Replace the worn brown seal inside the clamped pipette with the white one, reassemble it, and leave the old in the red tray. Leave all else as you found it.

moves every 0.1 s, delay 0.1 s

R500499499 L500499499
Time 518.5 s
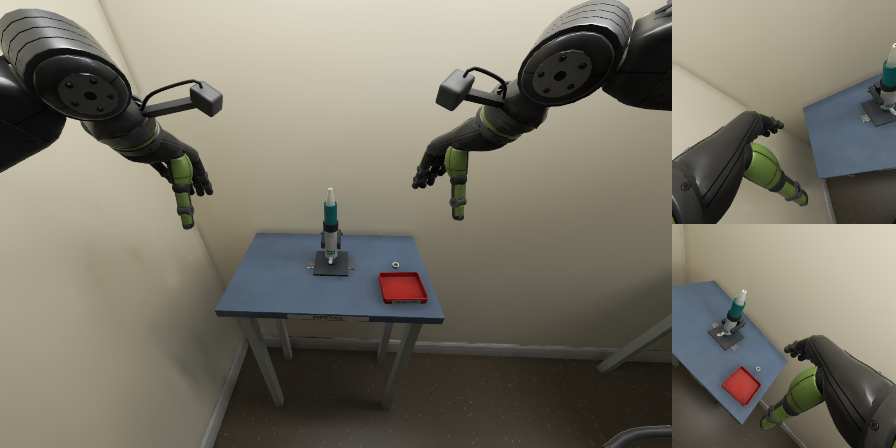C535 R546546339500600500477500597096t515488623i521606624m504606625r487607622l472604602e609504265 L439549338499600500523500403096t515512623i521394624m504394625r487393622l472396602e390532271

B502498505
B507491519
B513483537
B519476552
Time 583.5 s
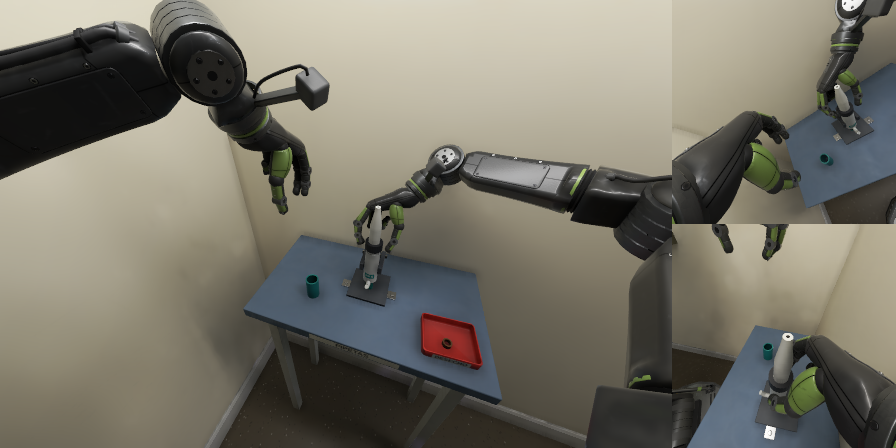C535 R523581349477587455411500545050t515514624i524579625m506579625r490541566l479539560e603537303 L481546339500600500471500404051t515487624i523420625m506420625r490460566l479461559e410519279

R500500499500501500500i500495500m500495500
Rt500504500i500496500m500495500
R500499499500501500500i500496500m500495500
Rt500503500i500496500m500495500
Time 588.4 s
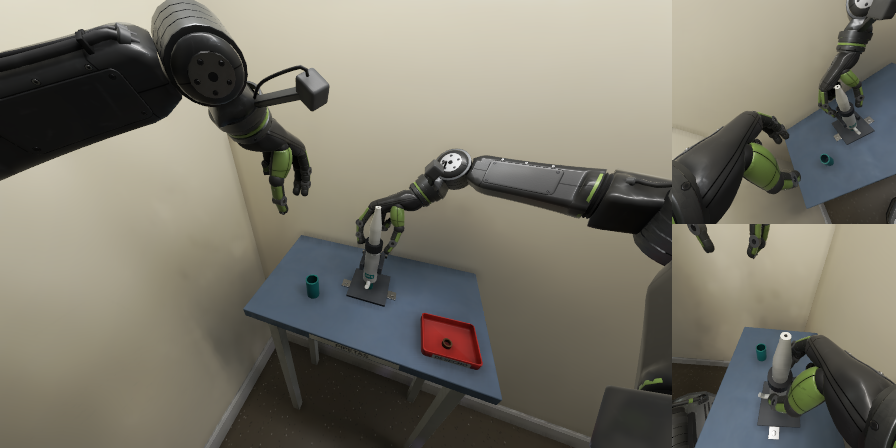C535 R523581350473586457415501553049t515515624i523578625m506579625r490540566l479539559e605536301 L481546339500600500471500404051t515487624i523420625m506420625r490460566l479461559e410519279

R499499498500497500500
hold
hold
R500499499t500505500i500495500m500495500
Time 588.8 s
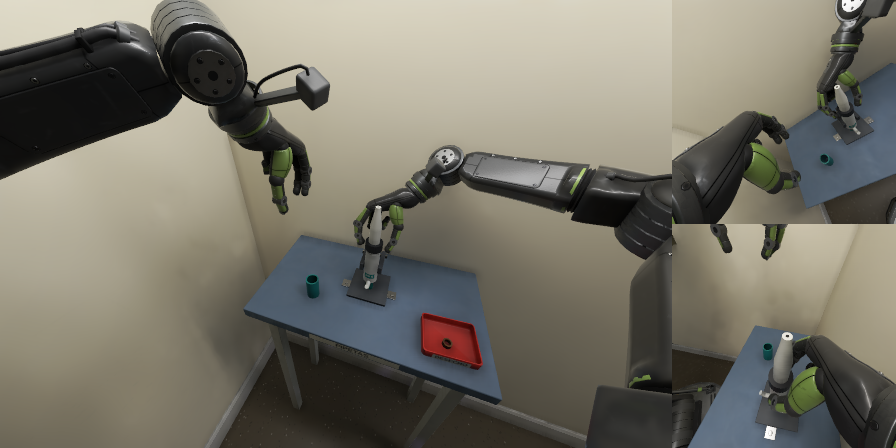C535 R523581349477586455411500545049t515515624i523578625m506579625r490540566l479539559e603536303 L481546339500600500471500404051t515487624i523420625m506420625r490460566l479461559e410519279

R500500498501501499500
Rt500505500i500495500
R500498499500501500500t500504500i500495500m500495500
R500498499500501500500t500504500i500495500
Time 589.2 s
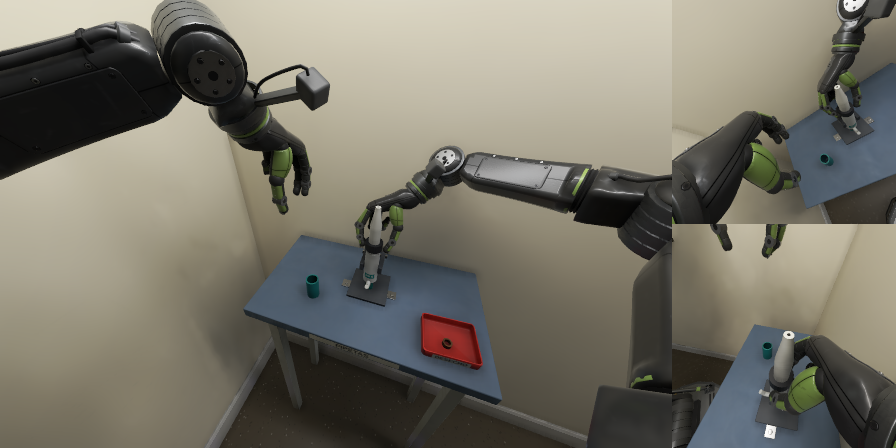C535 R524581349477587456411500546039t515520624i524573625m506574625r490540566l479539559e604536303 L481546339500600500471500404051t515487624i523420625m506420625r490460566l479461559e410519279

R499499499500501500500t500504500i500500499m500495500
R500499499500501500500t500501500i500501500m500501500
R500499498500502500500t501510498i499494499m500495499r500500499l500500499
R500499498500508500500t502520495i499487498m500490497r500500497l500500497
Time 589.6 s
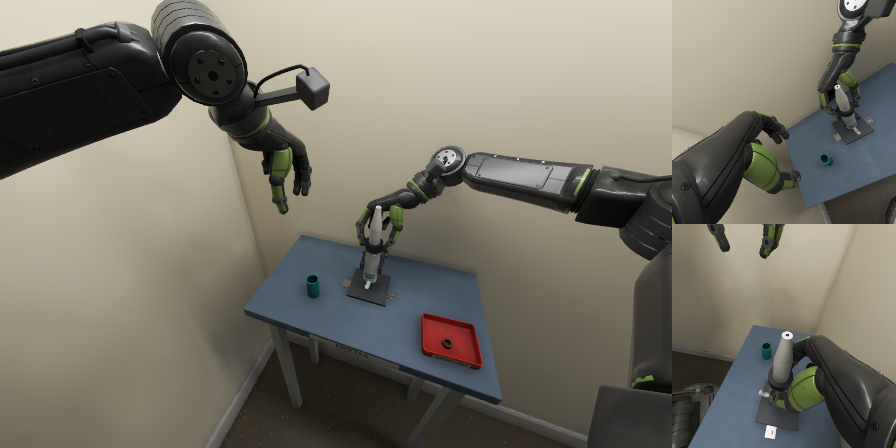C535 R524581349476587456412500548036t515522624i524573625m506573626r490540566l479539559e604536303 L481546339500600500471500404051t515487624i523420625m506420625r490460566l479461559e410519279

R500499498500516500500t502527492i498483496m499485495
R502499497501527499500r500500497l501501497
R502499497501535499500t503528491i498484496m499486495r500500497l501501498
R501499496500536500500l501501498
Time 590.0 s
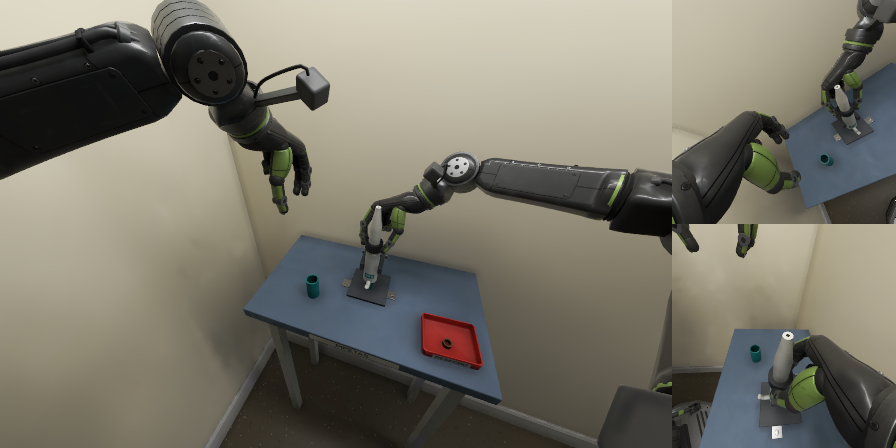C535 R524581349465587465431500572032t515524624i524571625m506571625r490540562l479540556e609534297 L482546339500600500471500404051t515487624i523420625m506420625r490460566l479461559e410519279

R501498497500530500500r500500497l500500498
R500498497500524500500e495469484
R499498497500522500500r500501497l500500498e484456485
R499498497500522500500
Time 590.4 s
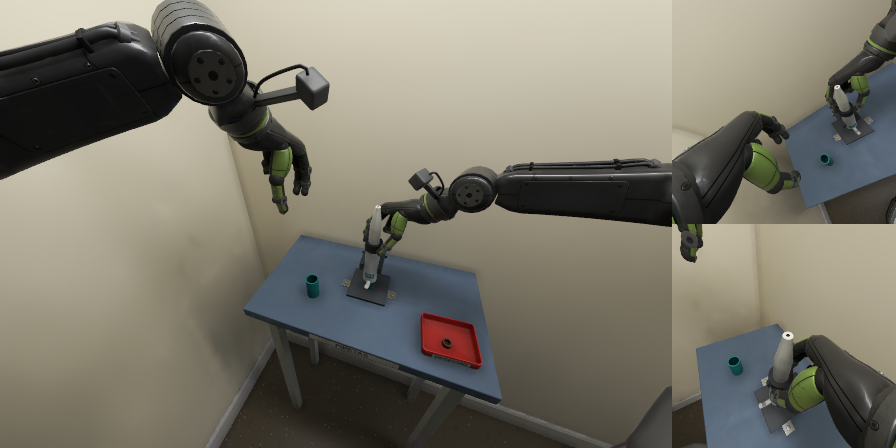C535 R524581349453587483467500594032t515524624i524570626m506570625r490540559l479540554e612524287 L481546339500600500471500404051t515487624i523420625m506420625r490460566l479461559e410519279

R500498497500521500500e460442486
R500498497500518500500r500501498l500501498e465458489
R499498497500516500500
R500498497500516500500
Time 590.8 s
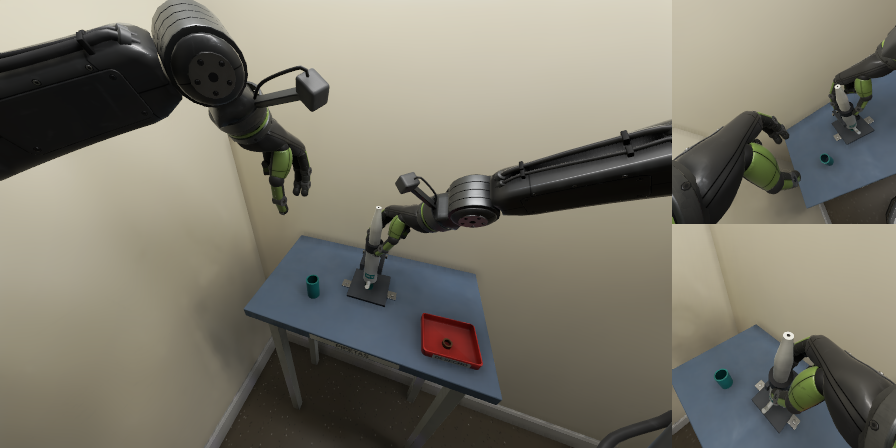C535 R524582349451587497495500600032t514524624i524571626m506571625r490541557l478541551e598503281 L481546339500600500471500404051t515487624i523420625m506420625r490460566l479461559e410519279

R500498497500516500500r500502499l500501500
R499498498500516500500
R499498497500520500500
R498498496500531500500
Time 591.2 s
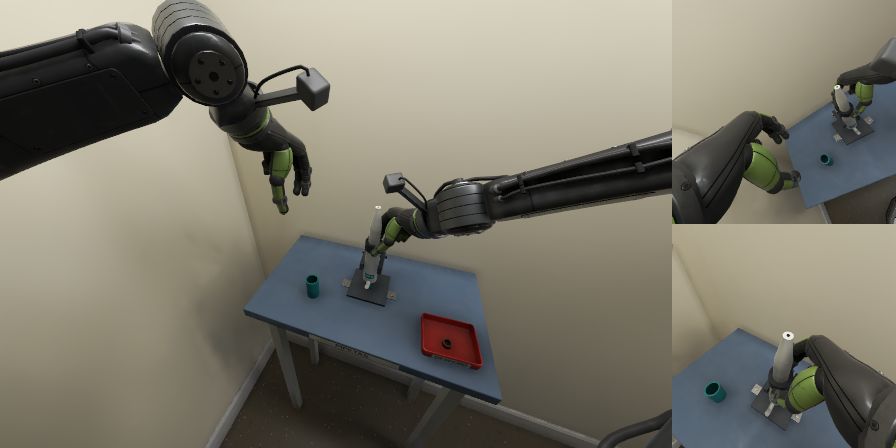C535 R524582348452587509519500598032t514524624i524571626m506571625r490543556l478542551e599504282 L482546339500600500471500404051t515487624i523420625m506420625r490460566l479461559e410519279

R498498496501541500500e470496524
R498497496501537501500e474504528
R498497497501526501500e482507523
R499497498500514500500
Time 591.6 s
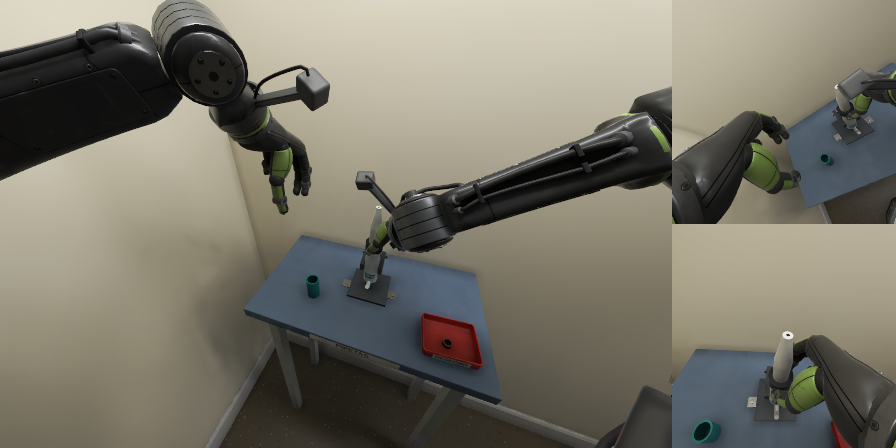C535 R524582348462587532564500576032t514524624i524571626m506571625r490543556l478542551e589503291 L482546339500600500471500404051t515487624i523420625m506420625r490460566l479461559e410519279

hold
hold
Rt505527491
Rt504521494i499488497m500489496
Rt501507499i500496499m500496499e505505502
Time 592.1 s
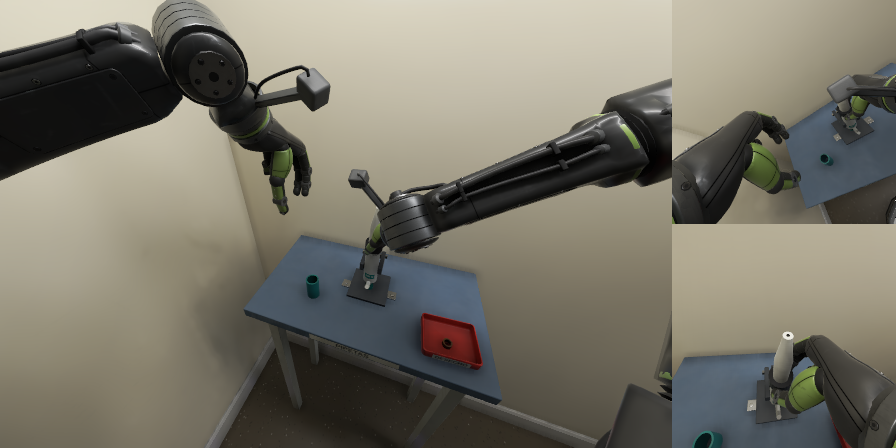C535 R524582348465587534570500571032t514524624i524571626m505571625r490543556l478542551e586504294 L482546339500600500471500404051t515487624i523420625m506420625r490460566l479461559e410519279

R500497499500498500500t500499500i500501500m500501500e510510503
R500498499500491500500t500497500i500503500m500503500e524519502
R501498500501482500500t500496500i500505500m500505500e538530499
R502499501500470500500t500492500i500508500m500509500r500498504l501498503
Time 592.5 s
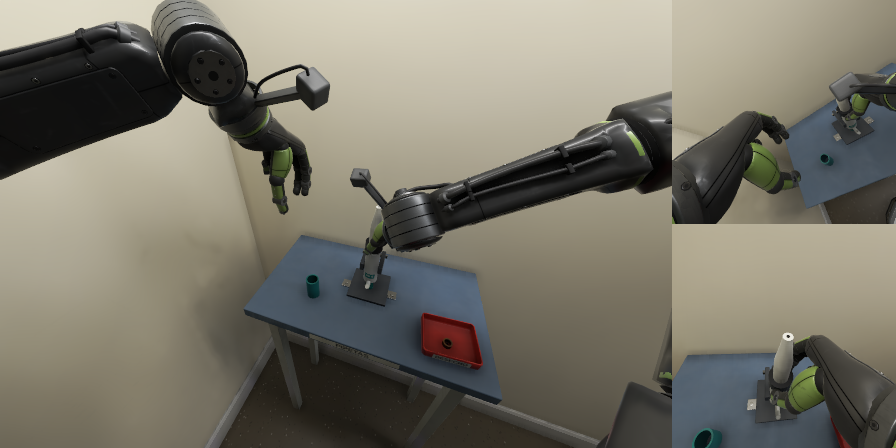C535 R524581348463587532566500575036t514521624i524573626m505573626r490543556l478542551e591508295 L482546339500600500471500404051t515487624i523420625m506420625r490460566l479461559e410519279

R502500502499461500500t501494500i500505500m501506500l500499503
R501500502500461500500m501502500r500498507l500499504
R500500502500466500500t501500500i500499500r500500504l500499502
R499499502500469500500r500500502l501498504e516518493
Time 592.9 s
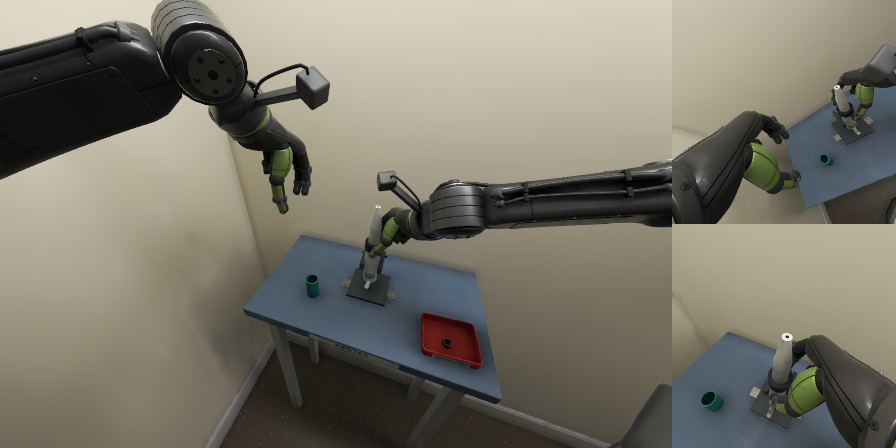C535 R524581349452587510521501598050t515515624i524579626m506580626r490541560l478541554e609522288 L481546339500600500471500404051t515487624i523420625m506420625r490460566l479461559e410519279

R499499501500471500500r500500502l501499504
R499499501501472500500
R499499502501473500500r500500502
R499499502500474500500r500500502l500500501
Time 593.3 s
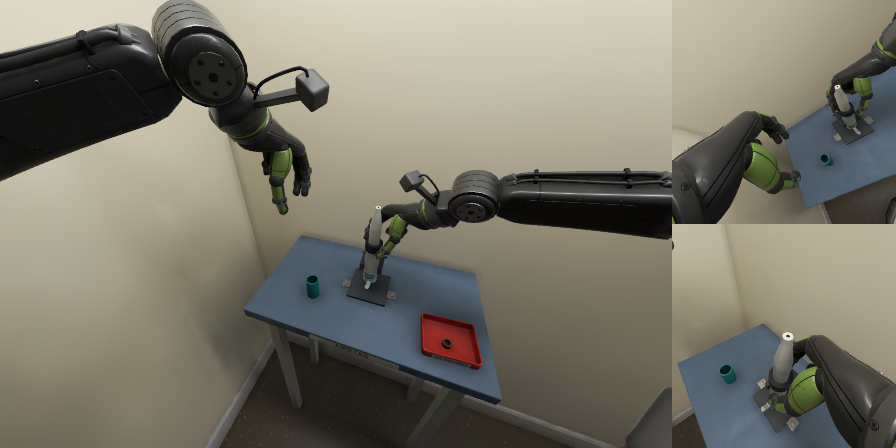C535 R524582349452587488477501597048t515515624i524578626m506579626r490541564l479539559e614528287 L481547339500600500471500404051t515487624i523420625m506420625r490460566l479461559e410519279

R499500501500472500500
R498500500500467499500r500499501
R497499500500463500500
R496498500500465501500
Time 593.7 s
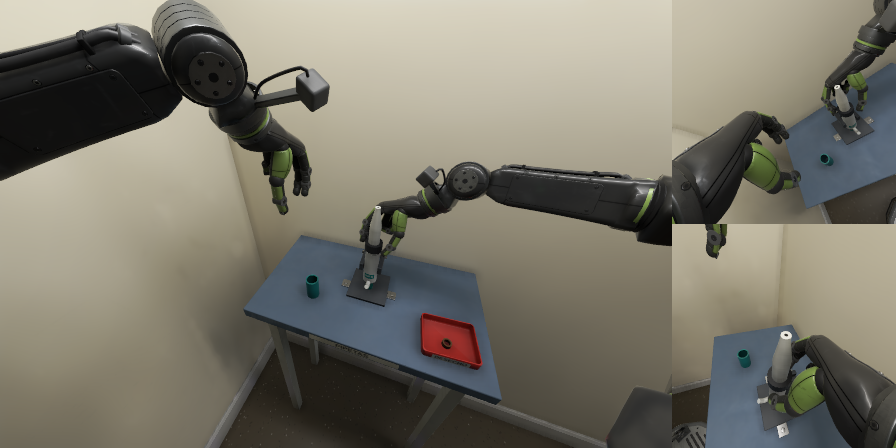C535 R524582350462587469439501579048t515515624i524578626m506579626r490541566l478539559e612535294 L481546339500600500471500404051t515487624i523420625m506420625r490460566l479461559e409519279

R497498500501472501500e478501522
R498498499501482501500
R499499498500492500500
hold
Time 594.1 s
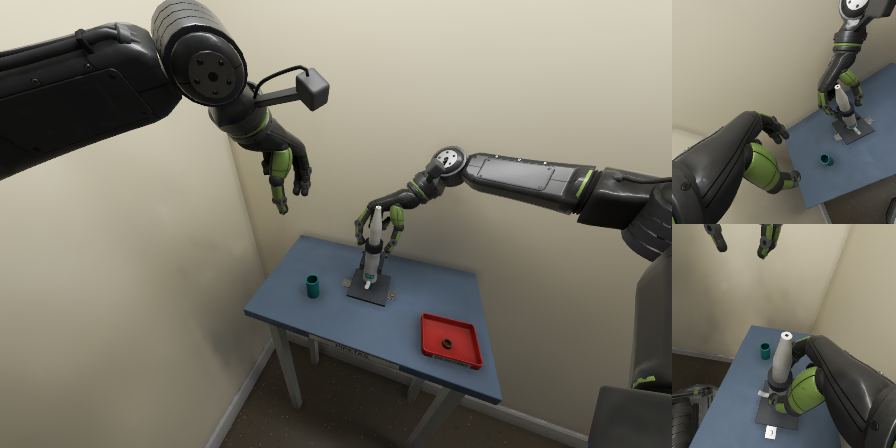C535 R524581349476587456412500547048t515515624i524578626m506579626r490540566l478539559e604536302 L481546339500600500471500404051t515487624i523420625m506420625r490460566l479461559e410519279

hold
hold
Rt500505500i500494500m500494500
hold
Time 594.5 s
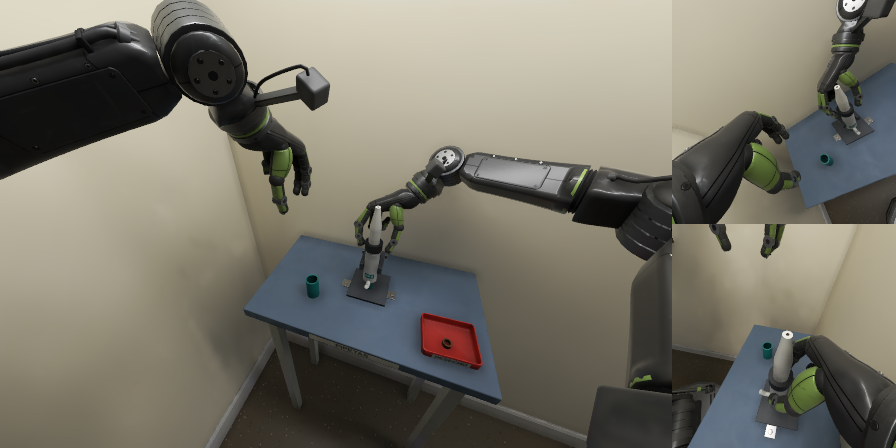C535 R524581349477587455411500546048t515516624i524578626m506579626r490540566l478539559e603536303 L481546339500600500471500404051t515487624i523420625m506420625r490460566l479461559e410519279

Rt500505500i500494500m500494500
Rt500504500i500493500m500494500
R499499498501501500500t500504500i500498500m500499500
Rt500504500i500499499
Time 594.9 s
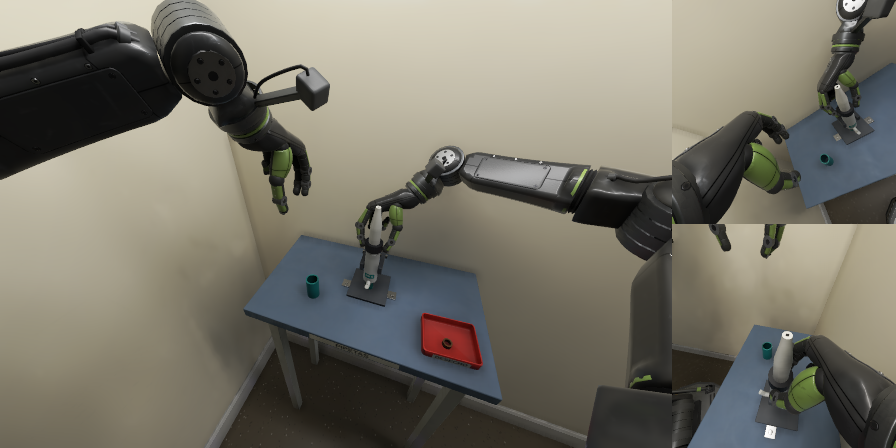C535 R523581349477587456411500546036t515521624i524571626m506572626r490540566l478539559e604536303 L481546339500600500471500404051t515487624i523420625m506420625r490460566l479461559e410519279

Rt500505499i499495499m500496499
R500499499500502500500t501515496i499488497m500489496r500501498l500500498
R500499498500508500500t502525493i498483496m499484495r500500497l501500497
R501498498500516499500t503527491i498483495m499484494
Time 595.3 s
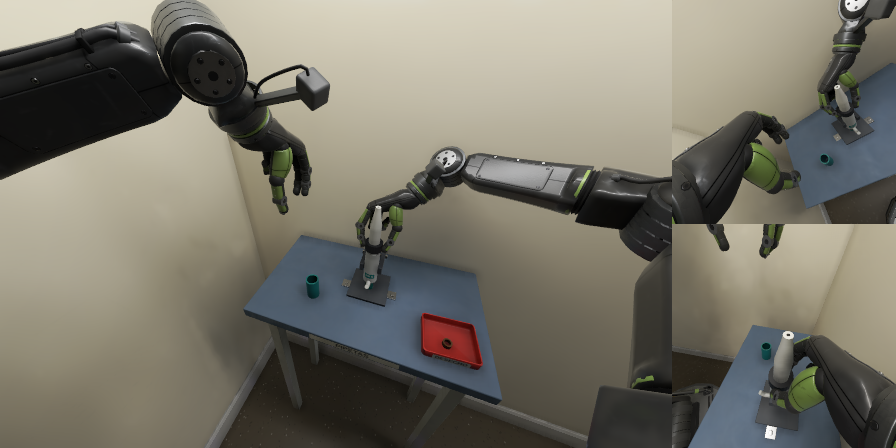C535 R523582349475587457413500549033t515523624i524570626m507571625r490541565l478539558e604536302 L481546339500600500471500404051t515487624i523420625m506420625r490460566l479461559e410519279

R502498498500527499500r500500497l501501497
R503499497501536500500r500500497
R502498496501536500500t503527492l500500498
R501498497500529500500r500500497l500500498
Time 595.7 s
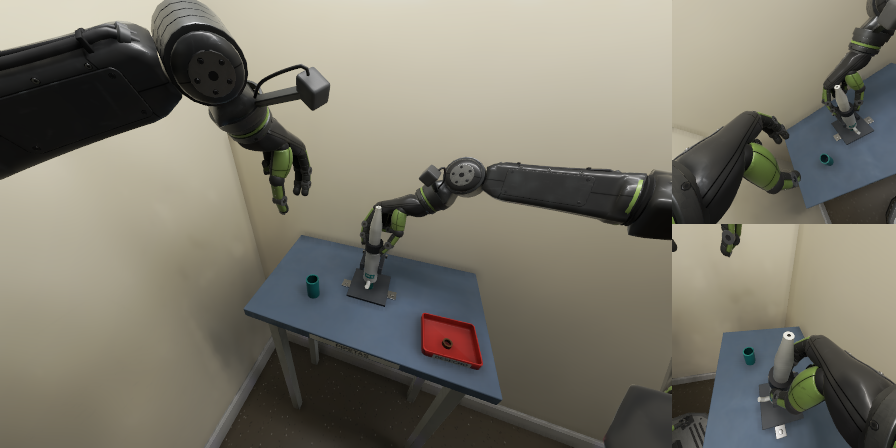C535 R524582349460587471441500581032t515524624i524569625m506571625r490540561l479540555e611533294 L482546339500600500471500404051t515487624i523420625m506420625r490460566l479461559e410519279

R500498497500524500500
R500498497501523500500r500501497l500501498e488460485
R500498497501523500500
R500497496500521500500
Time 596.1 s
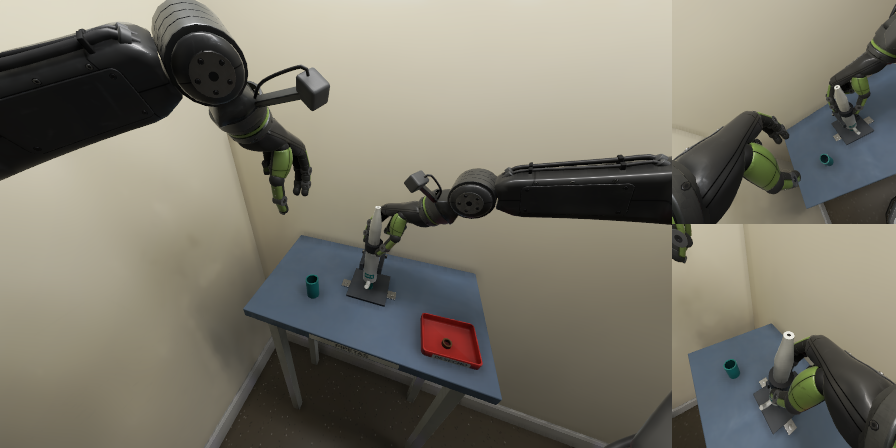C535 R523582349452587488474500597032t515523624i524569625m506570625r491541558l479540553e610521286 L481546339500600500471500404051t515487624i523420625m506420625r490460566l479461559e410519279

R500498496499520500500m500486495r499501499l500501499e479471492
R500498496499519500500e496495499
R500497496500519500500e504508505
R499498497501519500500m499485495r500501499l500500499e504511509
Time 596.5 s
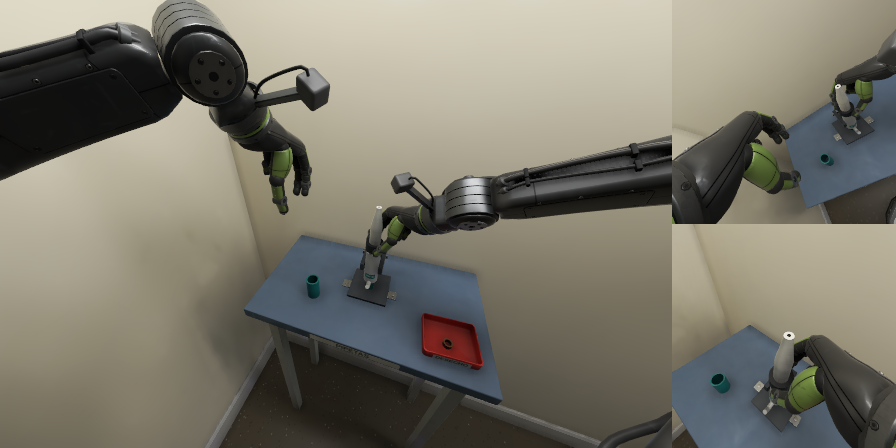C535 R524582349451587501504501600032t515524624i524570625m507571625r490542557l478542552e603508282 L482546339500600500471500404051t515487624i523420625m506420625r490460566l479461559e410519279

R499497496501522500500e499510512
R499497495500533500500e483499519
R498497495500541501500e469496528
R497497496501536500500e470501530
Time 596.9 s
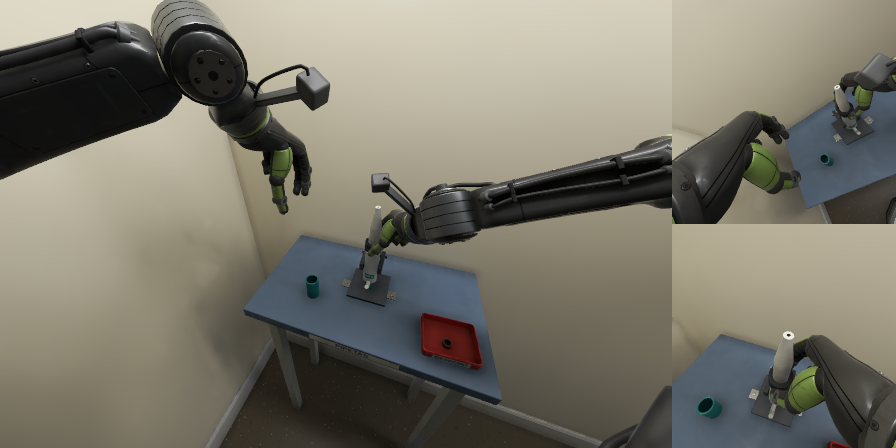C535 R524582348456587521544501590032t515523624i524569625m506571625r490542556l478542551e601510288 L481546339500600500471500404051t515487624i523420625m506420625r490460566l479461559e410519279

R498497496501525500500e478505523
R499497497500514501500e488504513
hold
hold
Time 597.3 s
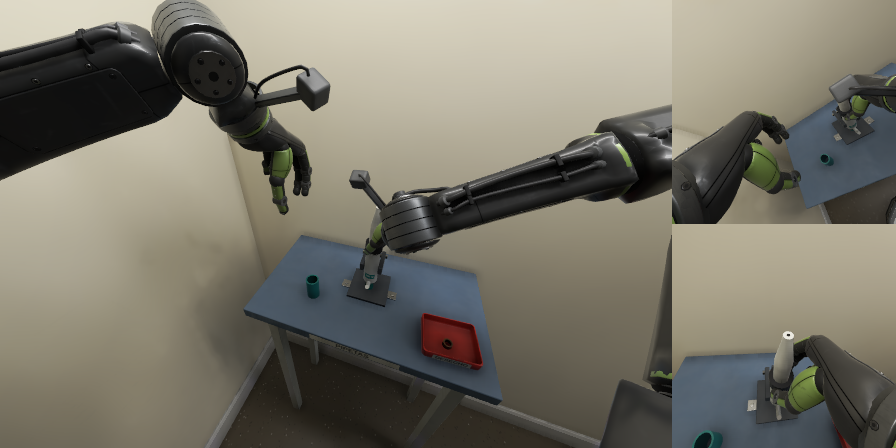C535 R524582348464587534570501572032t515523624i524569625m506571626r490542556l478542551e591511297 L482546339500600500471500404051t515487624i523420625m506420625r490460566l479461559e410519279

hold
Rt503521494i498488497m500488496e502503501
R500497498500498499500t501507499i499496499m500496499e506508502
R500497499500491500500t500499500i500501500m500501500e518516499
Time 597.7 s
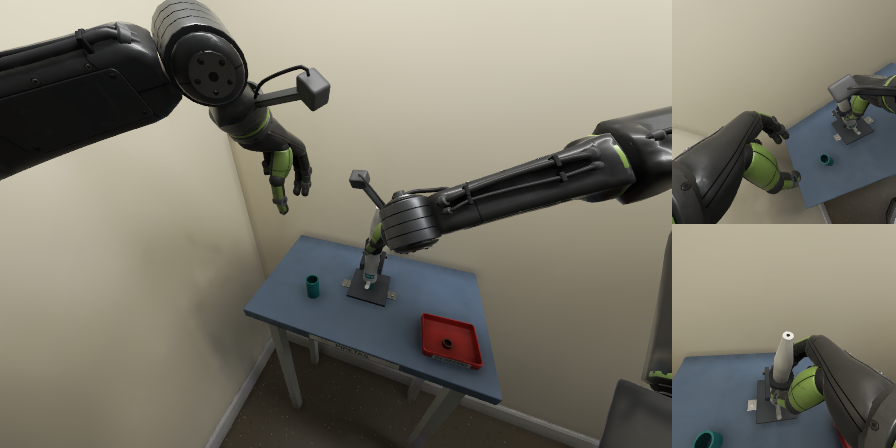C535 R524582348464587534570501572032t515523624i524570625m506571626r490542556l478542551e591512298 L482546339500600500471500404051t515487624i523420625m506420625r490460566l479461559e410519279

R501497500500481500500t500497500i500503500m500503500
R501498501500468500500t500495500i500505500m500505500
R501499501500458500500t500492500i500508500m500508500r500500503l500499504e543526474
R502500502500461500500t500494500i500505500m500505500r500499504l500499503e531513474
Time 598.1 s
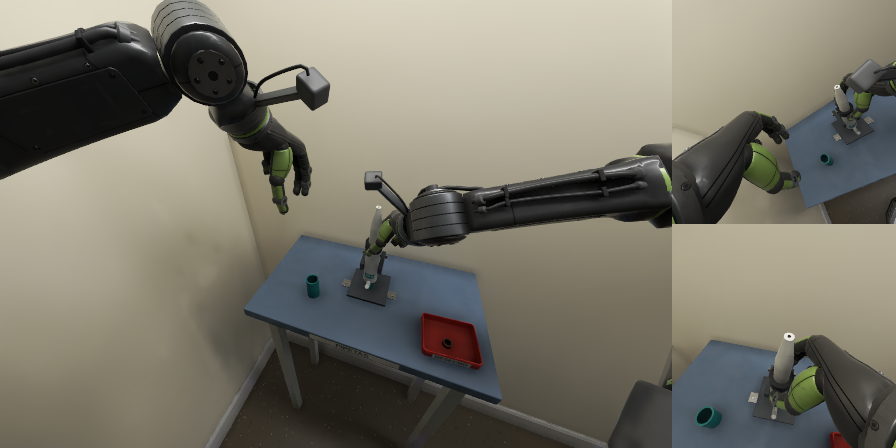C535 R524582348455587519540501592041t515519624i524574626m506575626r490542556l478541551e603520294 L482546339500600500471500404051t515487624i523420625m506420625r490460566l479461559e410519279

R501500502500468500500t500497500m500502500r500498507l501498506e516501481
R499499502500472500500r500500504l501499503
R499499502500473500500t500501500r500500504l500500503
R500499502500474500500r500500502l500500502
